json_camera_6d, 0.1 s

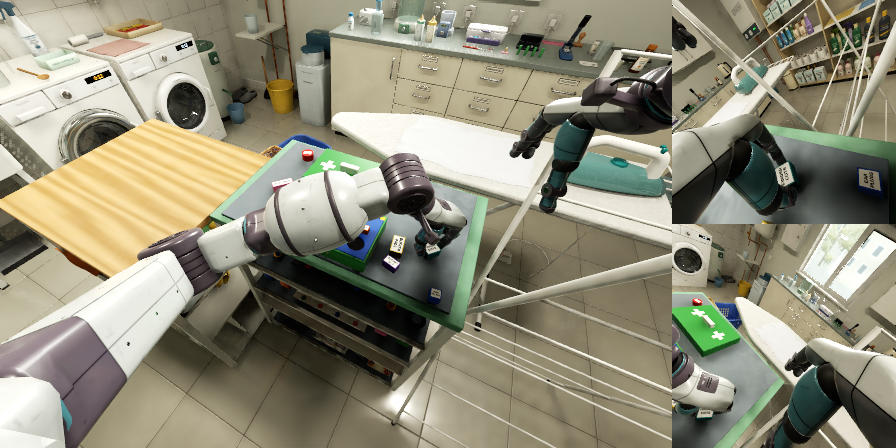R 348 -89 465, 0 64 77, 14 -76 64, 119, tips 21 -14 152, 30 130 154, 6 130 155. L 234 55 649, -1 65 76, -93 28 -25, 19, tips 22 -30 153, 23 -85 155, 9 -55 93. Camera 575, 0 -64 -77
{"right": {"position": [0.348, -0.089, 0.465], "rotation": [-0.990, -0.107, 0.090, 0.140, -0.758, 0.637], "gripper": 0.119, "thumb": [0.021, -0.014, 0.152], "index": [0.030, 0.130, 0.154], "middle": [0.006, 0.130, 0.155]}, "left": {"position": [0.234, 0.055, 0.649], "rotation": [0.376, 0.710, -0.596, -0.927, 0.284, -0.247], "gripper": 0.019, "thumb": [0.022, -0.030, 0.153], "index": [0.023, -0.085, 0.155], "middle": [0.009, -0.055, 0.093]}}

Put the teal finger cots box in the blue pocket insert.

{"right": {"position": [0.348, -0.089, 0.465], "rotation": [-0.990, -0.107, 0.091, 0.140, -0.759, 0.636], "gripper": 0.119, "thumb": [0.021, -0.014, 0.152], "index": [0.030, 0.130, 0.154], "middle": [0.006, 0.130, 0.155]}, "left": {"position": [0.227, 0.035, 0.629], "rotation": [0.343, 0.724, -0.598, -0.939, 0.261, -0.223], "gripper": 0.003, "thumb": [0.022, -0.041, 0.151], "index": [0.024, -0.075, 0.153], "middle": [0.009, -0.054, 0.089]}}
